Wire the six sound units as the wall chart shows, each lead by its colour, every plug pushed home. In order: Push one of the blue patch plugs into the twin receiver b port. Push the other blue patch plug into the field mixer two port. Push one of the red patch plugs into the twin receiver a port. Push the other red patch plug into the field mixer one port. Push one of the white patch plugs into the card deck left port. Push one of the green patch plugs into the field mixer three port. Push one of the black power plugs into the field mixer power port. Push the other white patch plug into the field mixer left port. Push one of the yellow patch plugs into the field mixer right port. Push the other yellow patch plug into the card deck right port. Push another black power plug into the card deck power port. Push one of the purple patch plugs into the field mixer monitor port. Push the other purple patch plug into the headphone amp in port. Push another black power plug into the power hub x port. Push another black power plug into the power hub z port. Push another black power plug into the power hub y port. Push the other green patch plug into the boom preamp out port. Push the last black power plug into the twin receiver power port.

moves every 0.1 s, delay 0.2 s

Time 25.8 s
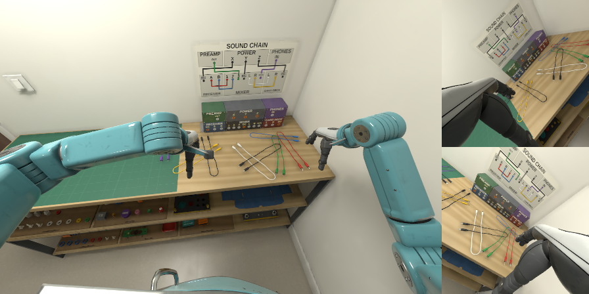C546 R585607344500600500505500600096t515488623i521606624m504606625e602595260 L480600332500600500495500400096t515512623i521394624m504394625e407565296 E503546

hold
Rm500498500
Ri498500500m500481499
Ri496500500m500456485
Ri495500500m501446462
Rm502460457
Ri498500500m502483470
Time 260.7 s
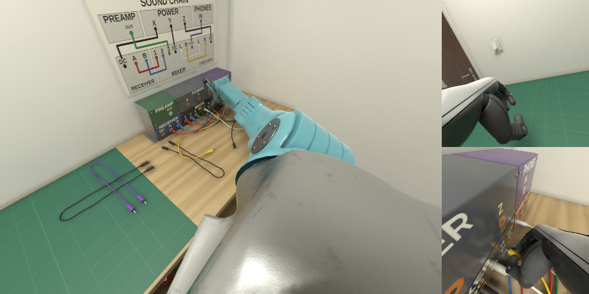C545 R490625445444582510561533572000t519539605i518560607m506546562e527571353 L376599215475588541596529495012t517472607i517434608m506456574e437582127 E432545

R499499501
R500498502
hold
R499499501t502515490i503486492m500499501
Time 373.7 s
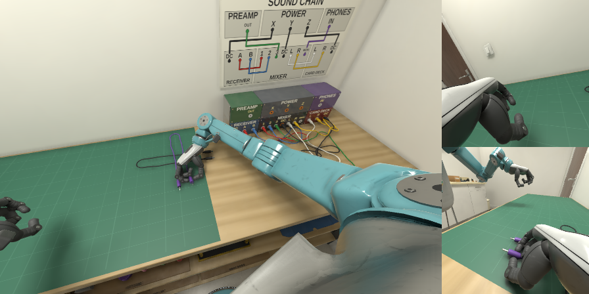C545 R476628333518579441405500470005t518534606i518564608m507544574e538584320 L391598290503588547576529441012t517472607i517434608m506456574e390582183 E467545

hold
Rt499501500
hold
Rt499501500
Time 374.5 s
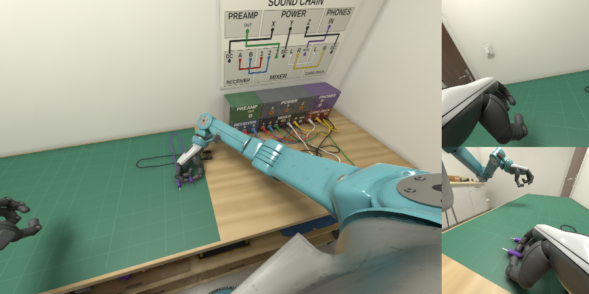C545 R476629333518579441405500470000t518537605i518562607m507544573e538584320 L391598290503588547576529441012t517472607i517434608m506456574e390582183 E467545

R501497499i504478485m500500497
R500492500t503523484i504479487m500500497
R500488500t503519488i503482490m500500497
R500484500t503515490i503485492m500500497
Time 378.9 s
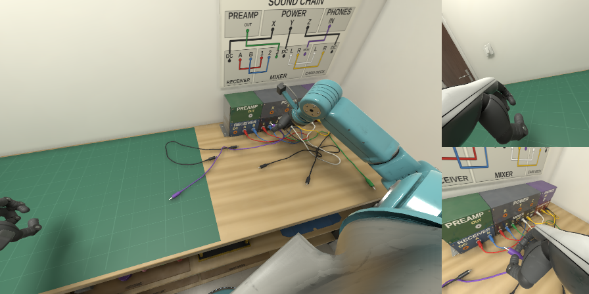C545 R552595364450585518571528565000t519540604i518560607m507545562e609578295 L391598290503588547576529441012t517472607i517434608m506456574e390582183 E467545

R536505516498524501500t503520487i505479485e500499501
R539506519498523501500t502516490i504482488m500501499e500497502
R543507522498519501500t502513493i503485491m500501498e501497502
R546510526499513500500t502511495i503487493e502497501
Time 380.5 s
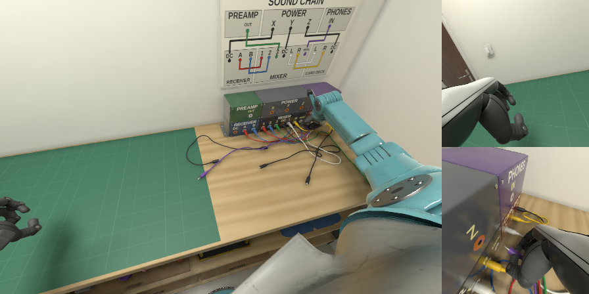C545 R602623405463585537593533518000t520540604i518559606m507545562e599576308 L391598290503588547576529441012t517472607i517434608m506456574e390582183 E467545

R500501501t500513493i503486493
Rt500511494i502488494
Rm500499501
hold
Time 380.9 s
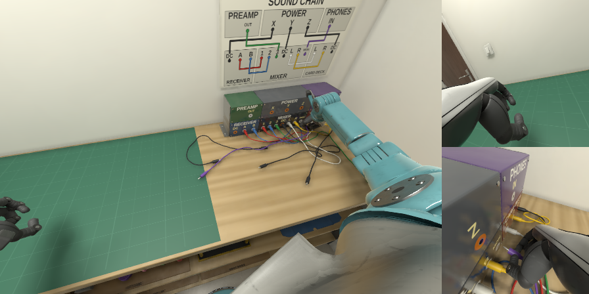C545 R602624405464585538593532518000t519539605i518560607m507546561e598576309 L391598290503588547576529441012t517472607i517434608m506456574e390582183 E467545

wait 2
R499502501500498501500
R498504503500496501500
R498503504
R499502505t501515492i503484491m500500501
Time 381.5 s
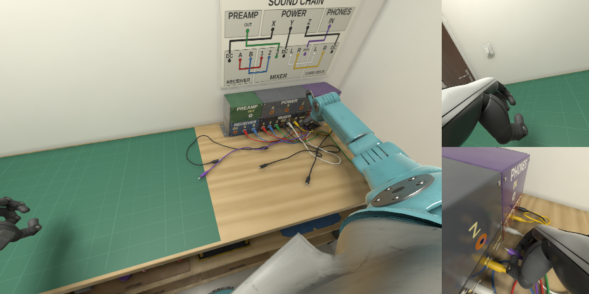C545 R602624406463585538593532519000t519539605i518560608m507545561e598577309 L391598290503588547576529441012t517472607i517434608m506456574e390582183 E467545

R499500505t502517489i504482488
R498500505t503520487i505480486
Rt503522485i505477484
R498501504t504524483i506476482
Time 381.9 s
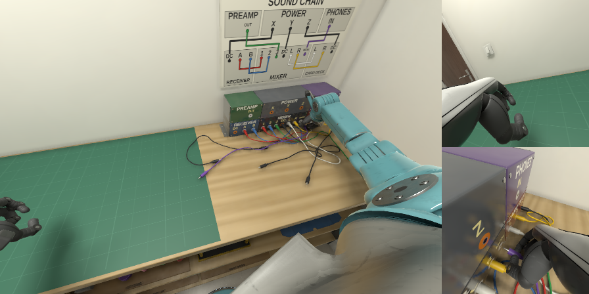C545 R602625407462585537592533520000t518539605i519560608m507545562e597576311 L391598290503588547576529441012t517472607i517434608m506456574e390582183 E467545

R499500504t504525481i506475480
R499499504
R500499503
R501498503
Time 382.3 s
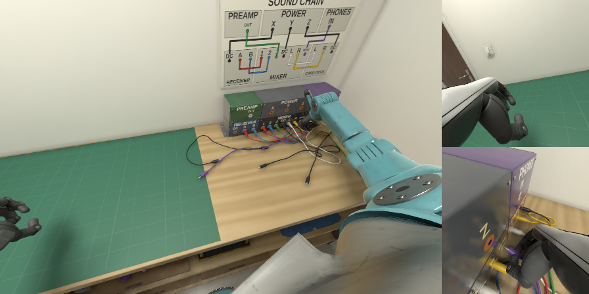C545 R601625408462585537592533520000t519540604i518560607m507545562e596576312 L391598290503588548576529441012t517472607i517434608m506456574e390582183 E467545

hold
R500499503
hold
hold
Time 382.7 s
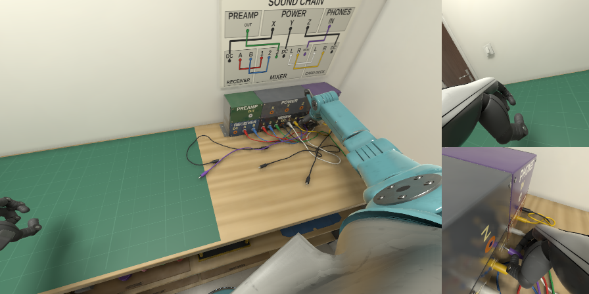C545 R602624408462585537592533520000t519540604i518560607m507545562e595576312 L391598290503588548576529441012t517472607i517434608m506456574e390582183 E467545

R500500500
R501500497500500501500
R501500495
R501501495t503523483i506475482
R502501496
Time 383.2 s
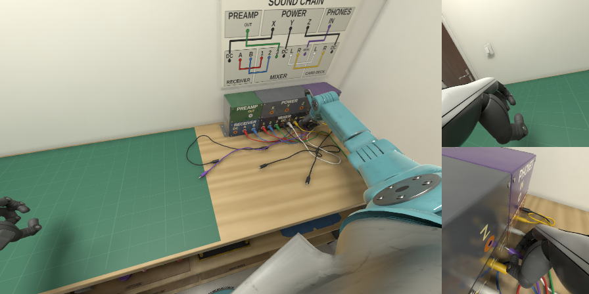C545 R602624408462585537592533520000t519540604i518560607m507545562e596576311 L391598290503588547576529441012t517472607i517434608m506456574e390582183 E467545

Rt503525481i506474480
hold
hold
Rt504523483i506475482
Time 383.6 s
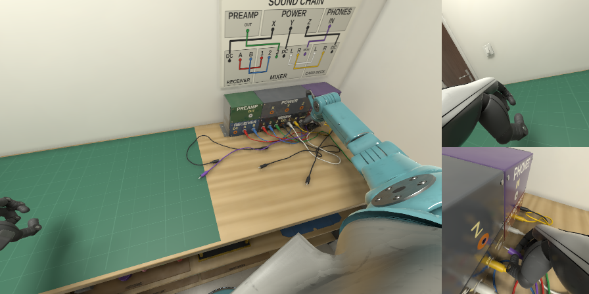C545 R602624406462585537592533520000t519540604i518560608m507545562e598576309 L391598290503588547576529441012t517472607i517434608m506456574e390582183 E467545

Rt503520486i505478485m500501499
Rt502517489i504481488m500501498
Rt501515491i503483490
Rt502518488i504480487m500499500
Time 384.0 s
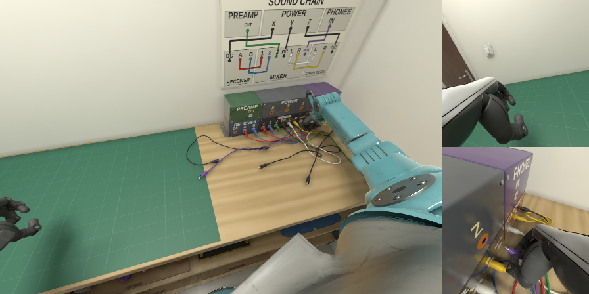C545 R602624406462585537592533520000t519540604i518560608m507545562e598576309 L391598290503588547576529441012t517472607i517434608m506456574e390582183 E467545

R500500500t502518489
Rt502519487i503479486m500500501
R499502501500499500500m500500501
R499503502501499499500t502516491i503482489m500501500
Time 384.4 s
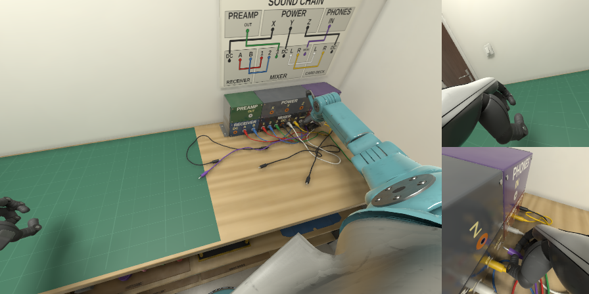C545 R602624406462585537592533520000t519540605i519560608m507545561e598576309 L391598290503588547576529441012t517472607i517434608m506456574e390582183 E467545

R499502502t501512494i502486492
R499501503t501511494
R499501503m500499501
R498501503t501513492i503485491
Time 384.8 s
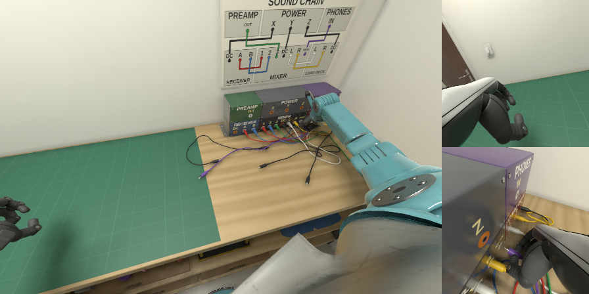C545 R602625406462585537592532521000t519540605i518560608m507546562e597577310 L391598290503588547576529441012t517472607i517434608m506456574e390582183 E467545

R498501504t502516490i504483489
R499501504t502519488i504480487
R500500503t503521485i505478484
R500499502t504523483i506476482
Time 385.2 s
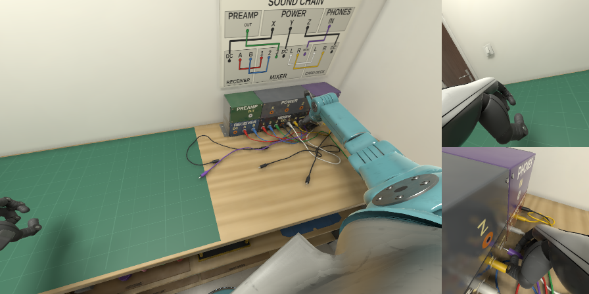C545 R601625408462585537593532520000t518539605i519560608m507545562e596577311 L391598290503588547576529441012t517472607i517434608m506456574e390582183 E467545

R501498503t504525481i506474480
R501497503
hold
hold
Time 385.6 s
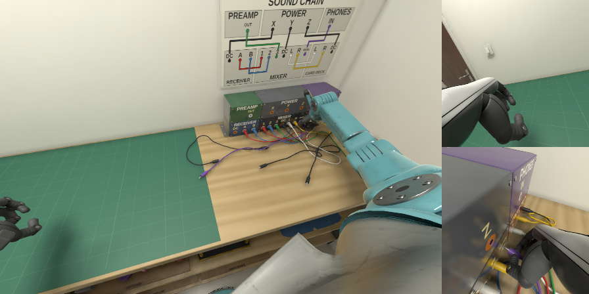C545 R601624408462585537593532520000t519540604i518559608m507545562e596576311 L391598290503588547576529441012t517472607i517434608m506456574e390582183 E467545

hold
R501497502498500500500
R501496502497501500500
R501497503498501500500
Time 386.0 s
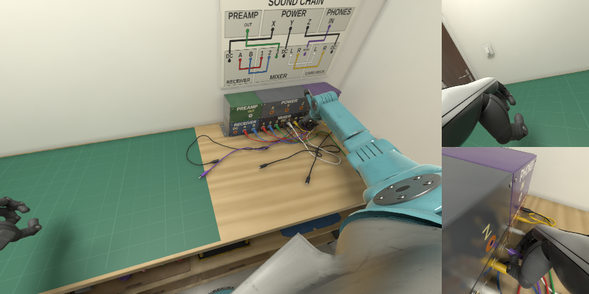C545 R601624408462585537593532520000t519540604i518560608m507545562e596576312 L391598290503588547576529441012t517472607i517434608m506456574e390582183 E467545

R500497505499501499500
R499498506499502499500
R499498506499503500500
R498498505500502500500
